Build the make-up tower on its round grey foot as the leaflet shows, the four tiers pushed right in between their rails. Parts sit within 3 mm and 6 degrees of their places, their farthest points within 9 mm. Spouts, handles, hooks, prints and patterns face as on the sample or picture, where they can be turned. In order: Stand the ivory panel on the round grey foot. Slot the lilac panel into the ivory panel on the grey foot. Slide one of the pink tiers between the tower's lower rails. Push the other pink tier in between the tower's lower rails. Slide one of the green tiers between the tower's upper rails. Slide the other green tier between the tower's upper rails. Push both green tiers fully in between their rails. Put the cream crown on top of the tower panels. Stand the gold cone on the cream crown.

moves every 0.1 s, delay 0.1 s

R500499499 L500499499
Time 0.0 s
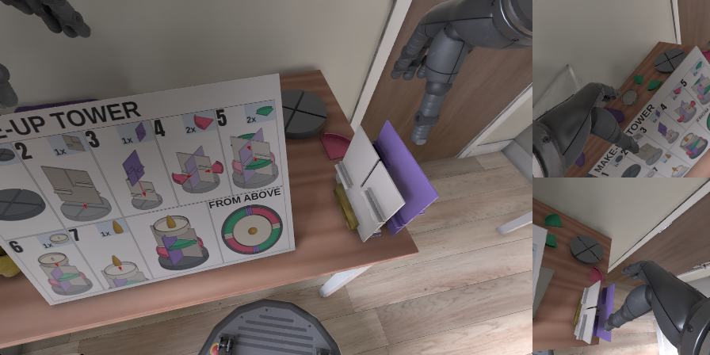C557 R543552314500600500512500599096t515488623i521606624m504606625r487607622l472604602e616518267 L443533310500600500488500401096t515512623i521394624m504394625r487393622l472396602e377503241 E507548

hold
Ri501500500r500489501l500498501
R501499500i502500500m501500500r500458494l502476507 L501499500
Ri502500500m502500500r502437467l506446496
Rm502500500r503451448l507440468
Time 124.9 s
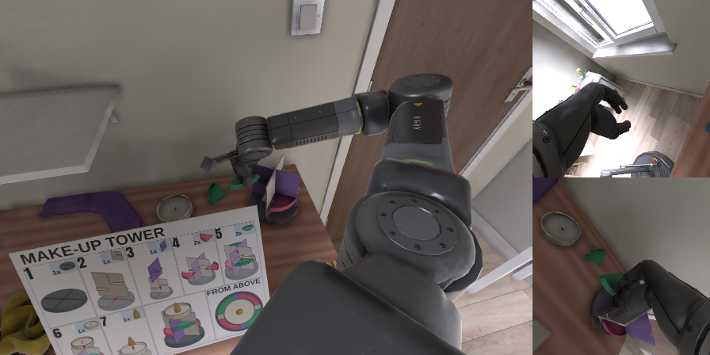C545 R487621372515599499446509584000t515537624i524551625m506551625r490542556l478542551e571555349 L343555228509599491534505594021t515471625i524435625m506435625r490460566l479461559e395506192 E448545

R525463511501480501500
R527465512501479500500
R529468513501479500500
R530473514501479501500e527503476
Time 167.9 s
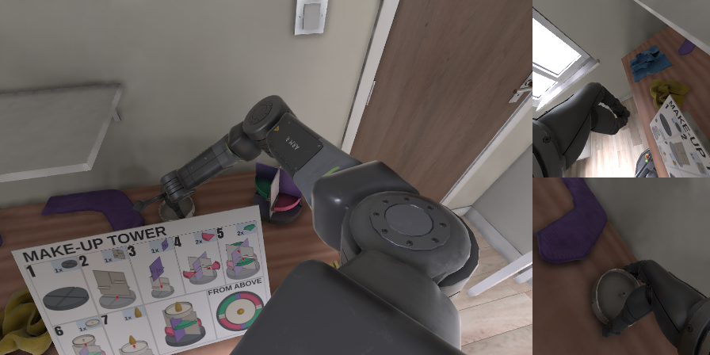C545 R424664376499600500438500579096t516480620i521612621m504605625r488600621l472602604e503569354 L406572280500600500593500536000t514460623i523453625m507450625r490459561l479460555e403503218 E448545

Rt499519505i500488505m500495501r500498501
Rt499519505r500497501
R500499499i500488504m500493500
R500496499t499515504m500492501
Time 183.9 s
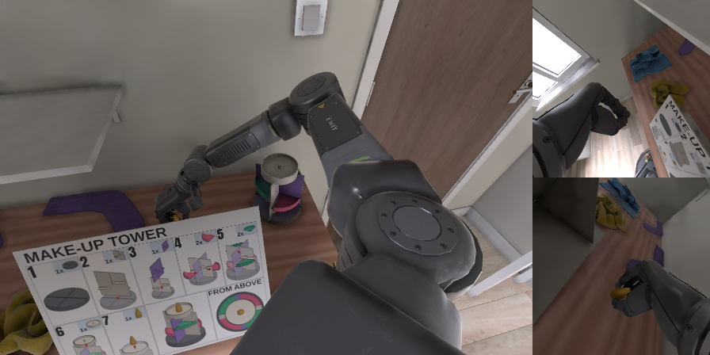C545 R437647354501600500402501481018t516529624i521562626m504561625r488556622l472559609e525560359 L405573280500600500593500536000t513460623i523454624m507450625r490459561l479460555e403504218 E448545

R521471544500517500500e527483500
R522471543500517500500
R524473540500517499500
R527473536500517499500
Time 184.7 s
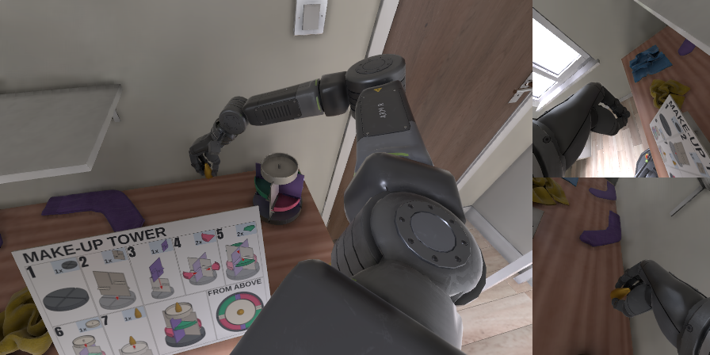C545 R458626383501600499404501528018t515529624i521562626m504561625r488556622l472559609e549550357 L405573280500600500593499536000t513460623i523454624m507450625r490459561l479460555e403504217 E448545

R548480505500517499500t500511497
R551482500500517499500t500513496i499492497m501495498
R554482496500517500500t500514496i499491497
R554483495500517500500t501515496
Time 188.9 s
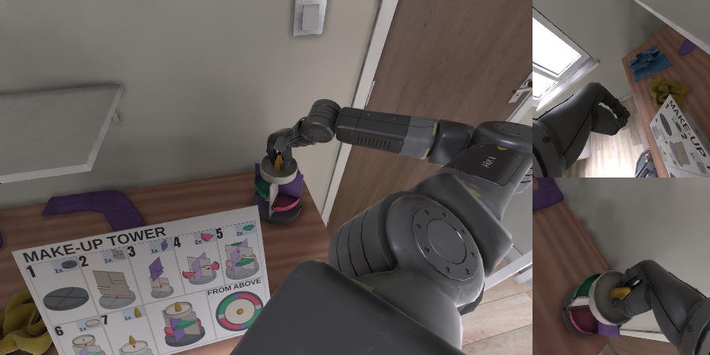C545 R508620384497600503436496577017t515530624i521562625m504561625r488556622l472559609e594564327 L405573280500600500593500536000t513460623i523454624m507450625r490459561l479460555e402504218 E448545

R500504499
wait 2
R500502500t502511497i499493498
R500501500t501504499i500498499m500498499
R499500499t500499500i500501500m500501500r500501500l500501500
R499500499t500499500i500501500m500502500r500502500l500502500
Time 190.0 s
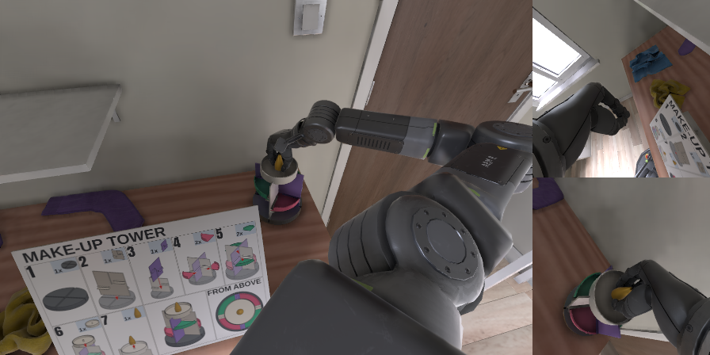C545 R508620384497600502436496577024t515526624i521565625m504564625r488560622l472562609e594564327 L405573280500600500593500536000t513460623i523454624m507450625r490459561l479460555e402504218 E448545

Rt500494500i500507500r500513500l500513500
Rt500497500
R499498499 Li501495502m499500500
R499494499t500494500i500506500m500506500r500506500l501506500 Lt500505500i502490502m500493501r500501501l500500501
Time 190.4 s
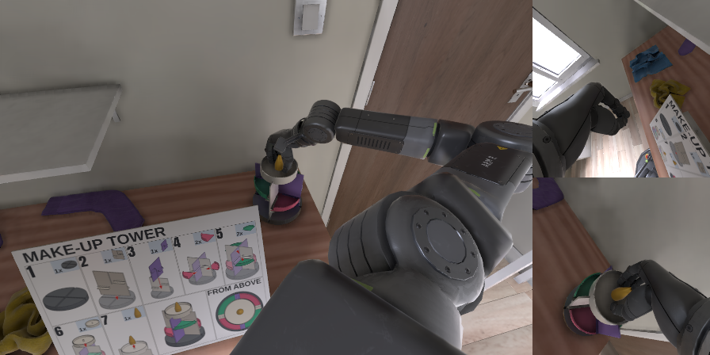C545 R508620384497600502436496577039t515520624i521573625m504573625r488574622l472576609e594564327 L405573280500600500593500536000t513460623i523454624m507450625r490459561l479460555e402504218 E448545

R499488499t500489500i500511500m500511500r500511500l501509500 Lt500519501i503476503m501480501r500501503l500500502
R500478499t500487500i500513500m500513500r500513500l501510500 Lt500528501i502473501m500477500r500502504
R501470499i500508500m500508500e503504496 Lt501522500i500479499m500479499l500500502
R509464497t500496500e504507492 Li499487498r500500502l500500502
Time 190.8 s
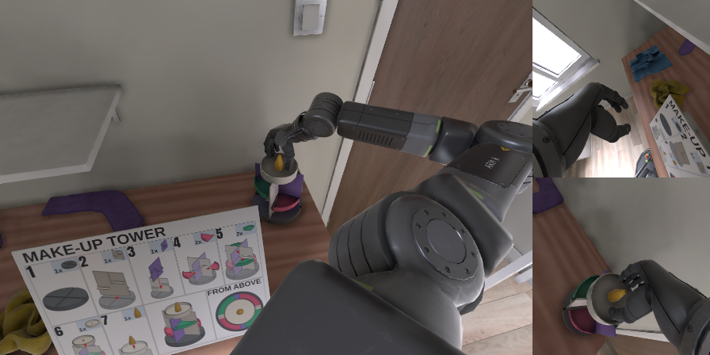C545 R508614384497600502436496577062t515508624i521586625m504586625r488586622l473587610e595563327 L405573280500600500593500536038t513481624i525429627m507429626r491460564l479460557e402504217 E448545

R519462494500501499500l500502499e509509485 Lt501503500
R531463491499502499500e513508478 Li499498499m500498500r499499501l500500501
R540467488499503499500e514512472 Ll500501501
R546474486499503499500e515513467 Lt501499500r500500501
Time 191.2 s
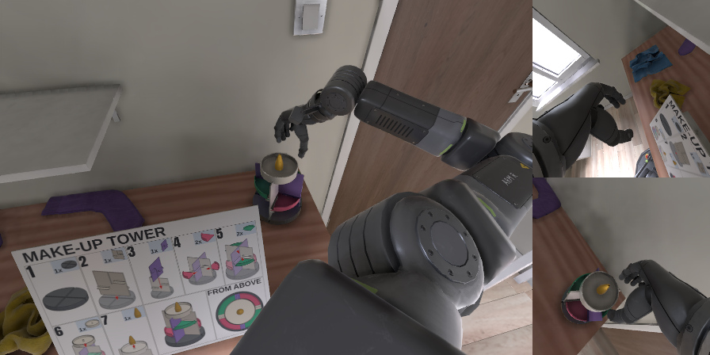C545 R518600382498600502438497578066t515506624i521587625m504587625r488588622l473589609e598566321 L405573280500600500593500536052t514488624i524421626m507420625r490460566l479460559e402504217 E448545

R550480485499503499500l500500501e515513463
R552486485498503499500e514513461
R553490485498504499500e511511462 Lt501499500
R552493486e509509463
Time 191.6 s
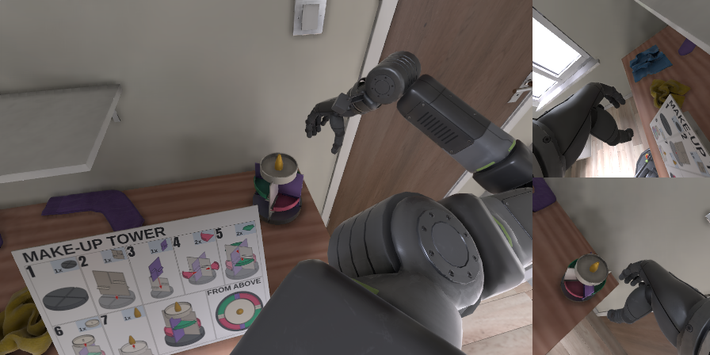C545 R540593375499600501442499581066t515506624i521587625m504587625r488588622l473589609e605573303 L405573280500600500593500536051t515487624i524421625m507420625r490460566l478461559e402504218 E448545

R548494487499503498500l500501500e507507467
R536495490e504504477
R523497493499502499500e502502486
R511498497
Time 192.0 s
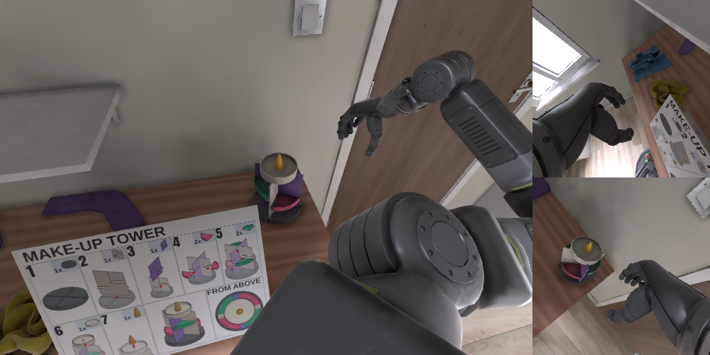C545 R555591372500600500444500583066t515506624i521587625m504587625r488588622l473590609e606575294 L405572280500600500593500536051t515486624i524421625m507420625r490460566l478461559e402504218 E448545

hold
hold
hold
hold
hold
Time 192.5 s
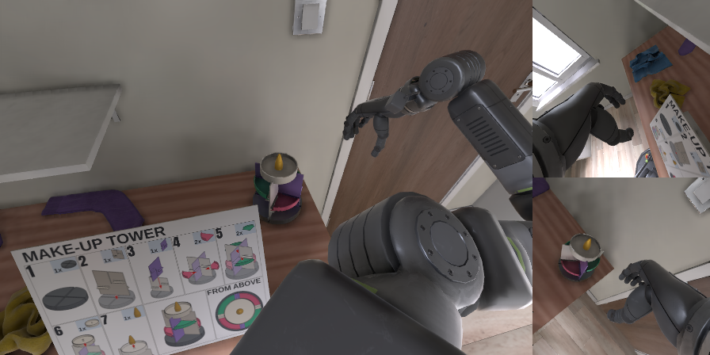C545 R557591371500600499445501583066t515506624i521587625m504587625r488588622l473590609e607575292 L405572280500600500593500536051t515486624i524421625m507420625r490460566l478461559e402504218 E448545

hold
R497499500 L497501501
hold
hold
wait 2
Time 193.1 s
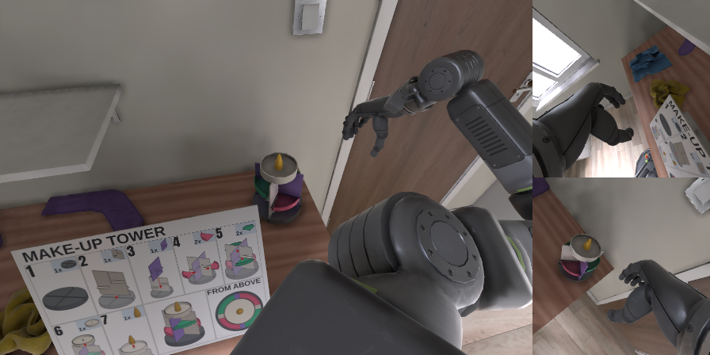C545 R557591371500600499445501583066t515506624i521587625m504587625r488588622l473590609e607575292 L405573280500600500593500536051t515486624i524421625m507420625r490460566l478461559e402504218 E448545

hold
hold
hold
hold
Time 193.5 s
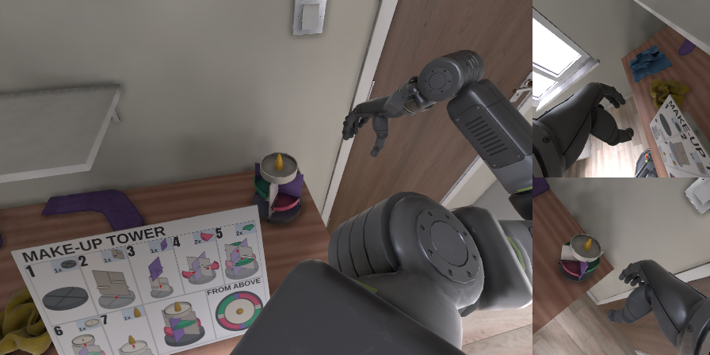C545 R557591371500600499445501583066t515506624i521587625m504587625r488588622l473590609e607575292 L405573280500600500593500536051t515486624i524421625m507420625r490460566l478461559e402504218 E448545

hold
hold
hold
hold
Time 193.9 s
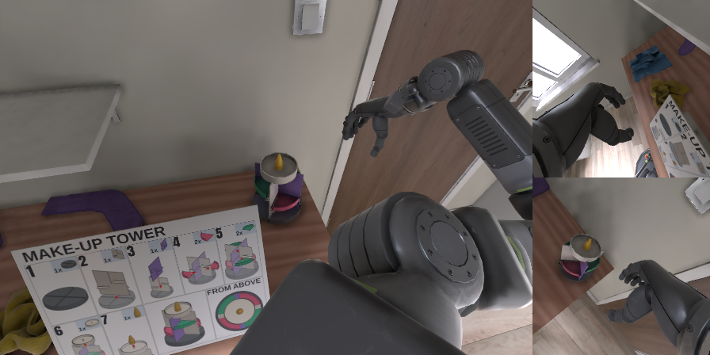C545 R557591371500600499445501583066t515506624i521587625m504587625r488588622l473590609e607575292 L405573280500600500593500536051t515486624i524421625m507420625r490460566l478461559e402504218 E448545

done
